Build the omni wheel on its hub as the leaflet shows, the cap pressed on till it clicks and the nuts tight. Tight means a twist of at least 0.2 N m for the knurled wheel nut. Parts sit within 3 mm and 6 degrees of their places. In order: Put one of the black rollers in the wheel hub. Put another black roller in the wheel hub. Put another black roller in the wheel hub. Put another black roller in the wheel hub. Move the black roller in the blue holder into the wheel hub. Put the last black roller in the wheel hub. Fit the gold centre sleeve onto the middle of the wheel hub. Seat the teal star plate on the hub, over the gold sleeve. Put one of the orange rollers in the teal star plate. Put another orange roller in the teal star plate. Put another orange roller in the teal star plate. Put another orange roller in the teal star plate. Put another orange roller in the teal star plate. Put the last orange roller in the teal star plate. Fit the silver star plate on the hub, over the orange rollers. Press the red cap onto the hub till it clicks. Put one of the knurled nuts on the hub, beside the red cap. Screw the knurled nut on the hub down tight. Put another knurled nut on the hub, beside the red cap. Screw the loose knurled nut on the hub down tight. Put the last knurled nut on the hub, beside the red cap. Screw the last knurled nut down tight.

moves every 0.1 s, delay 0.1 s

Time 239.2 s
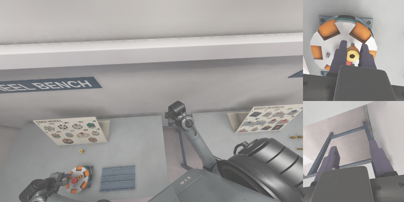C565 R526674293500600500508500600056e573648221 L352709204500600500508500600025e437649182

L501504500
L500505499
L500506500
L500507501
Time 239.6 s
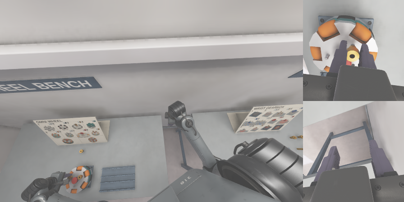C565 R526674293500600500508500600056e573648221 L352711204500600499508501600025e437649181

L500504500
L500501501500500501500
hold
hold
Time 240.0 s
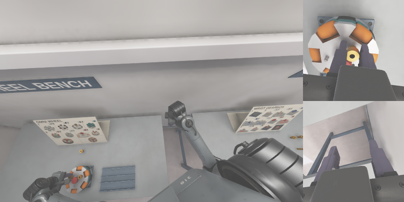C565 R526674293500600500508500600056e573648221 L352713204500600499508501600025e437649180

L500501502500508500500
L500501502500516500500
L500501502500519500500
L500500502500519500500
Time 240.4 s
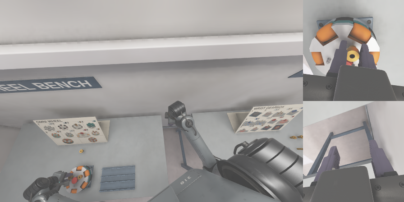C565 R526674293500600500508500600056e573648221 L352713205500600499523501597025e436649180

L500500502500519500500
L500501502500518500514
L500501502500511500504
hold
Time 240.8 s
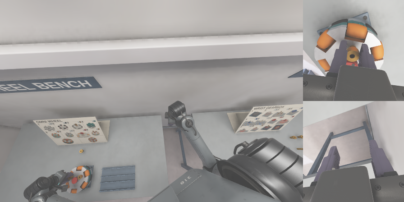C565 R526674293500600500508500600056e573648221 L352713205500600499546501589025e435649180

hold
hold
hold
hold
L497500498501501501500
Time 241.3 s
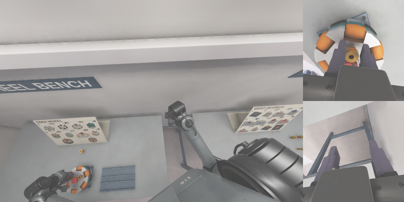C565 R526674293500600500508500600056e573648221 L352713206500600499549501587029e435649180

L496500496
L504500492
L513500489
L514500494
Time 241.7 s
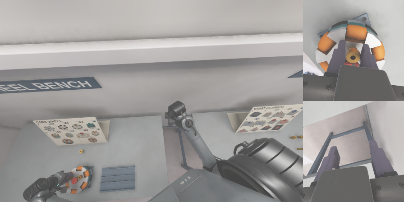C565 R526674293500600500508500600056e573648221 L351713205499600500550500587029e436649180

L507500502
L494500510
L484500511
L485499505
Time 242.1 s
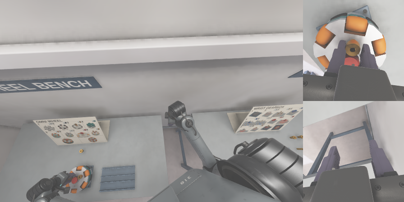C565 R526674293500600500508500600056e573648221 L354713204499600500550501587029e438649179

L493499496
L507500489
L517501488
L515501493
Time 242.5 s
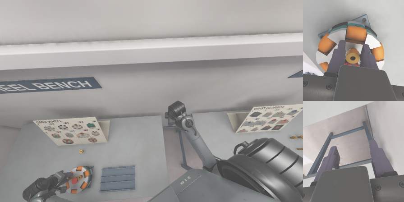C565 R526674293500600500508500600056e573648221 L351713205499600501550500587029e436649180

L507501502
L494500510
L485500511
L485499505
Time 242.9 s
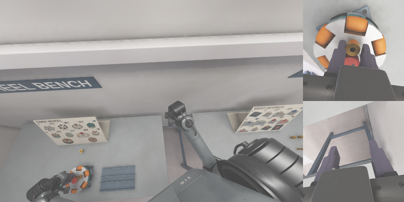C565 R526674293500600500508500600056e573648221 L354713205499600500550500587029e438649180

L493499497
L506500489
L516501488
L515501493
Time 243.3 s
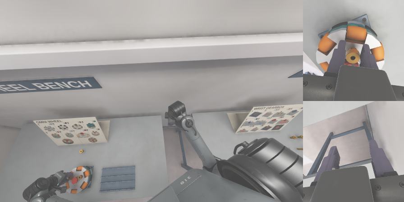C565 R526674293500600500508500600056e573648221 L352713205499600501550500587029e436649180

L508501502
L494500510
L484500511
L485499505e481496501
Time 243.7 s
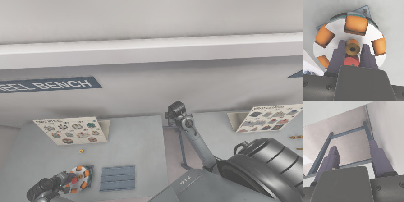C565 R526674293500600500508500600056e573648221 L355713204499600500550501587029e438649180

L493499496
L506500490
L516501488
L515501493
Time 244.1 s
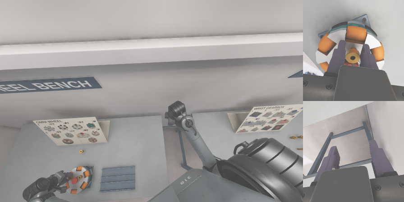C565 R526674293500600500508500600056e573648221 L352713205499600500550500587029e435649179

L507500502
L494500510
L484500511
L485500505
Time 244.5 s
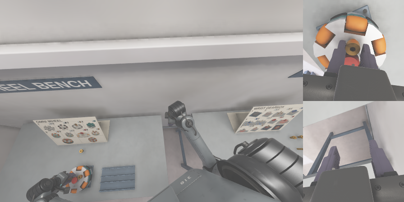C565 R526674293500600500508500600056e573648221 L355713204499600500550501587029e437649179

L493499496
L507500490
L516500488
L515500493
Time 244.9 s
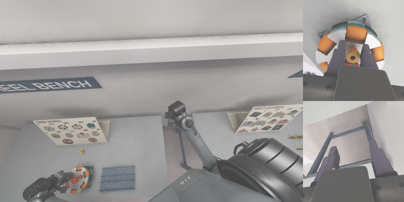C565 R526674293500600500508500600056e573648221 L352713205499600501550500587029e435649179

L507501503
L494500510
L484500511
L485499505
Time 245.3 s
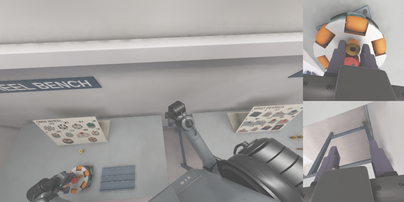C565 R526674293500600500508500600056e573648221 L355713204499600500550501587029e437649179

L493499497
L507501490
L516501488
L515501493
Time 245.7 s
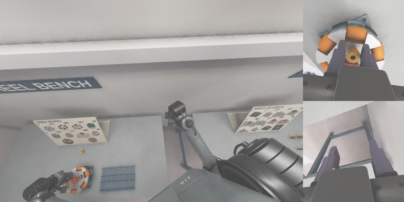C565 R526674293500600500508500600056e573648221 L352713205499600501550500587029e435649179

L507500503
L494500510
L484500511
L485499505
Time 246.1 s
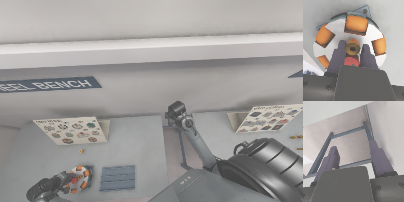C565 R526674293500600500508500600056e573648221 L355713204499600500550500587029e437649179

L492499497
L506500490
L516501488
L515501493
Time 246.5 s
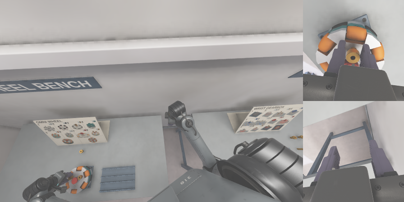C565 R526674293500600500508500600056e573648221 L352712205499600501550500587029e435649180

L508501502
L494500510
L485499511
L489499506
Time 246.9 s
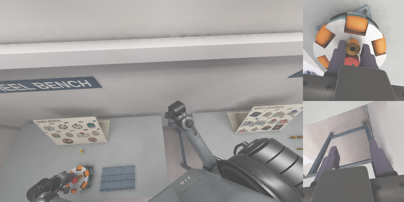C565 R526674293500600500508500600056e573648221 L355713204499600500550501587029e437649179

L497499499
L502500496
hold
hold
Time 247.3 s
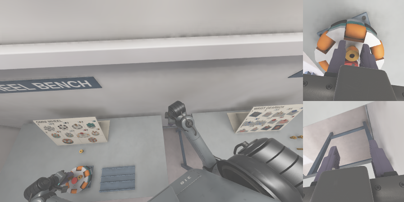C565 R526674293500600500508500600056e573648221 L352713205499600500550500587029e435649180

hold
hold
L496501500500500499500
L495501499
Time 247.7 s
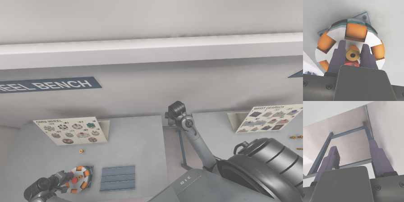C565 R526674293500600500508500600056e573648221 L352713205499600500550500587029e435649180

L503500494500499499500
L513500490
L514500495
L507500503
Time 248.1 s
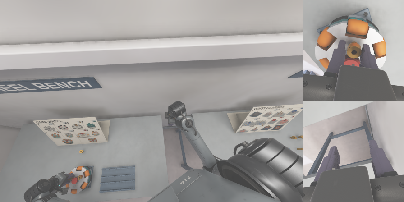C565 R526674293500600500508500600056e573648221 L354713204501600501549499587029e436649180

L494500510
L484500511
L485500506
L493499497
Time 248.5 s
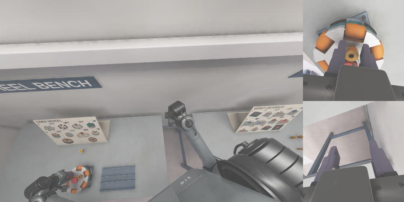C565 R526674293500600500508500600056e573648221 L351713206501600500549500587029e434648180

L506500489
L516500489
L515501494
L507501503
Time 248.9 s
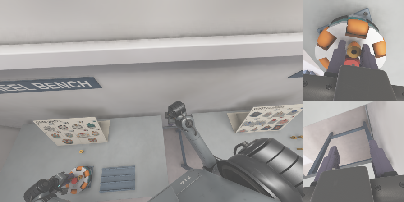C565 R526674293500600500508500600056e573648221 L355713203501600500549499587029e436649180

L494500510
L484499511
L485499506
L492499497
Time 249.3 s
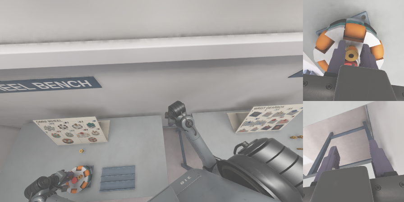C565 R526674293500600500508500600056e573648221 L351713206501600500549500587029e434648180

L506500490
L516500489
L516501494
L508501503
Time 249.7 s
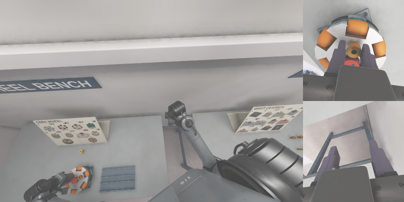C565 R526674293500600500508500600056e573648221 L354713204501600501549499587029e437649180

L493500510
L483499511
L485499506
L493499497
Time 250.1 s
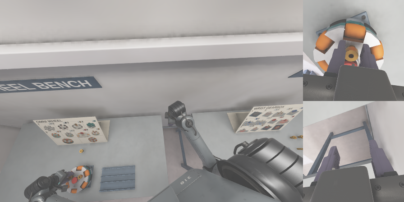C565 R526674293500600500508500600056e573648221 L352713206501600500549500587029e434648180

L506500490
L516500489
L515500494
L507501503
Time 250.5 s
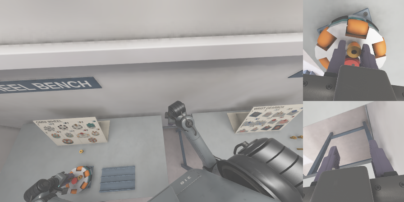C565 R526674293500600500508500600056e573648221 L354713204501600500549499587029e437649180

L494500510
L484500511
L485499506
L493499497
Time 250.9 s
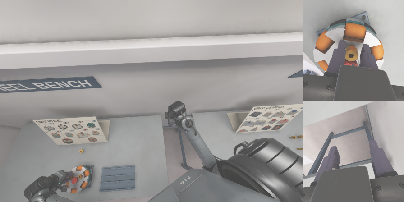C565 R526674293500600500508500600056e573648221 L351713206501600500549500587029e435648180

L507500490
L516501489
L515501494
L507501503
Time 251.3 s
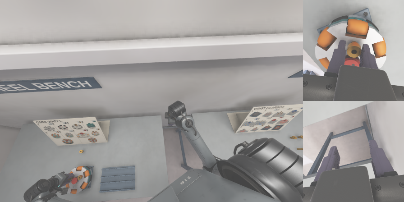C565 R526674293500600500508500600056e573648221 L354713203501600500549499587029e437649180

L494500510
L484500511
L485499506
L493499497
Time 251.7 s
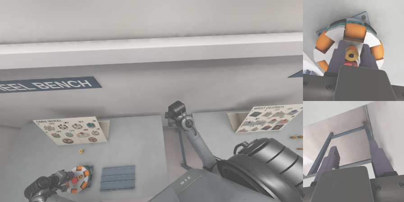C565 R526674293500600500508500600056e573648221 L351713206501600500549500587029e435648180

L506500490
L516500489
L515500494
L507501503
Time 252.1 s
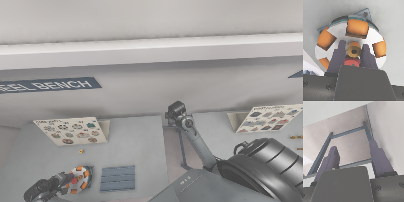C565 R526674293500600500508500600056e573648221 L355713203501600501549499587029e437649180

L494500510
L484500511
L485500506
L493499497
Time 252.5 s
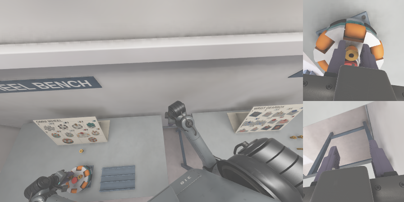C565 R526674293500600500508500600056e573648221 L351713206501600500549500587029e435648180

L506500490
L516500489
L515500494
L507501503
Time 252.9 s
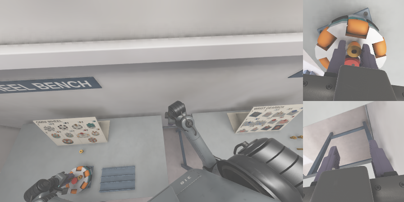C565 R526674293500600500508500600056e573648221 L355713203501600500549499587029e437649180

L493500510
L485500511e480495500
L489499507
L498499500
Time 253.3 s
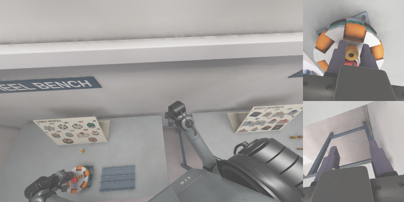C565 R526674293500600500508500600056e573648221 L352713206501600500549500587029e434648180

L502500497
hold
hold
hold
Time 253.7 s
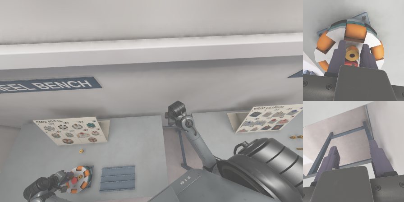C565 R526674293500600500508500600056e573648221 L352713205501600500549500587029e434648180

hold
L497501499500500501500
L496501497
L505500493
L514499490
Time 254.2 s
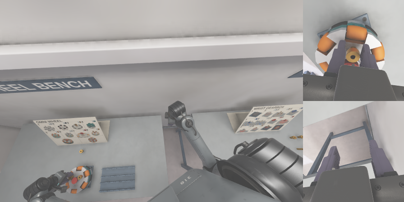C565 R526674293500600500508500600056e573648221 L351713205500600500549500587029e433648179

L514500494
L507500503
L493500511
L484500511
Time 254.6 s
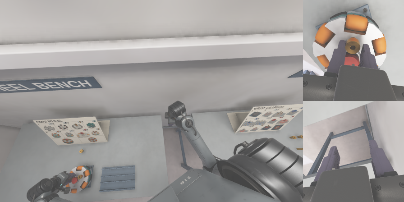C565 R526674293500600500508500600056e573648221 L356713204500600500549500587029e438649179

L485499506
L493499497
L506500490
L515500489
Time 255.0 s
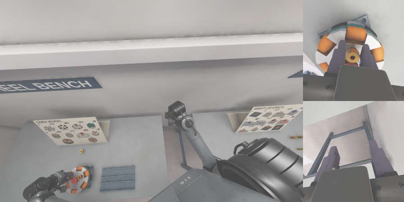C565 R526674293500600500508500600056e573648221 L351713205500600500549500587029e433648180

L515501494
L508501503
L494500510
L484499511
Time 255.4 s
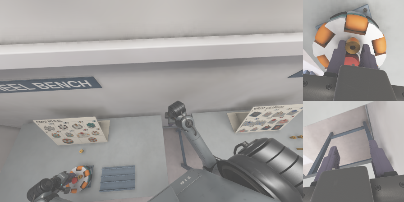C565 R526674293500600500508500600056e573648221 L356713204500600500549500587029e438649179

L485499507
L492499497
L506500490
L515500489
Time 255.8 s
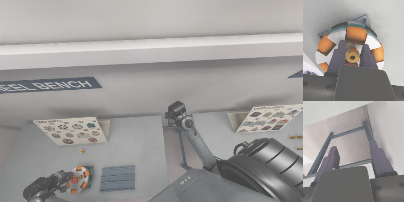C565 R526674293500600500508500600056e573648221 L351713205500600500549500587029e433648180

L515501494
L508501503
L495500510
L484499511
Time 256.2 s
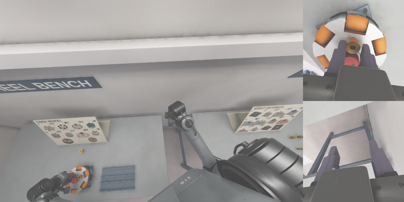C565 R526674293500600500508500600056e573648221 L355713204500600500549500587029e438649179

L488499507
L497499500
L502500497
hold
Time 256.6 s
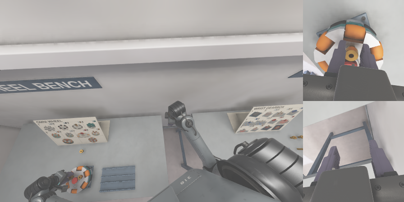C565 R526674293500600500508500600056e573648221 L352713205500600500549500587029e434648180

hold
hold
hold
L500500498500480500505
L499500497500460500500
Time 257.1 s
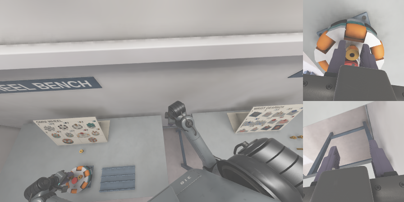C565 R526674293500600500508500600056e573648221 L352713205500600500549500587029e435648180

L500501497500453500500
L500500497500456500477
L501500498500473500500
L500500499
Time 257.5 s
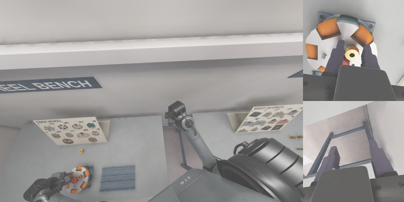C565 R526674293500600500508500600056e573648221 L352713204500600500487500599034e438649181

hold
hold
L500500500500500500500
hold
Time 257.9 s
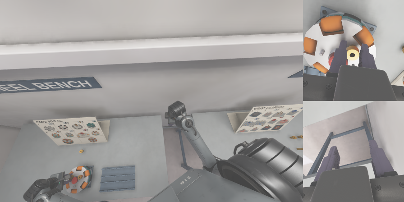C565 R526674293500600500508500600056e573648221 L352713204500600500479500598025e438649181

hold
L500499501500514500500
L500499502500527500500
L500499502500532500500
L500499502500532500500
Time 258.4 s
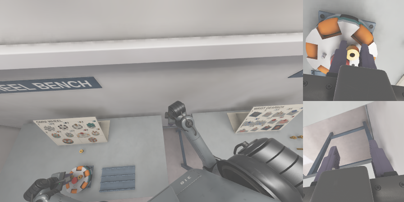C565 R526674293500600500508500600056e573648221 L352713204500600500499500600025e438649180

L500499502500532500500
L500499502500533500500
L500499502500533500500
L501499502500533500500
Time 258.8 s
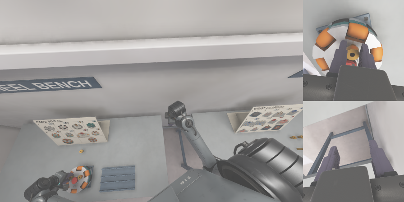C565 R526674293500600500508500600056e573648221 L352713205500600500545500589025e435649180

L501499501499532500500e489498497
L501500501499532500500
L501500501500532499500
L502500501500530499500
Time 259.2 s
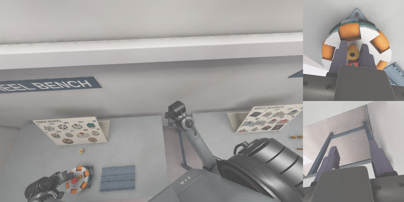C565 R526674293500600500508500600056e573648221 L353713206500600500582500558025e432648178

L501500500500519500500
L500500500500507500515
L500500499500501500508
hold
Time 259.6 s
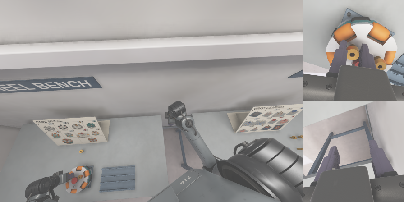C565 R526674293500600500508500600056e573648221 L353713206500600500595500531025e429647178

hold
L500500500
hold
hold
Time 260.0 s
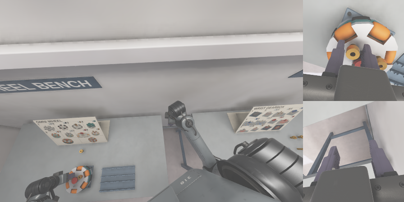C565 R526674293500600500508500600056e573648221 L353713206500600500595500531033e430647178

hold
hold
L499491505499499500513
L498484512
L496489529500497501500
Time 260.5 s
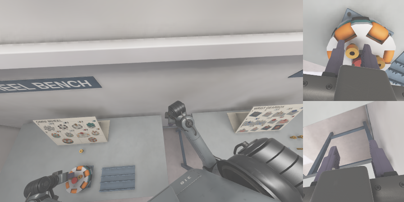C565 R526674293500600500508500600056e573648221 L353710207500600499595500532033e430647180

L496499544500496500500
L495511550500495500500
L494519549500495500500
L496527544500495500500
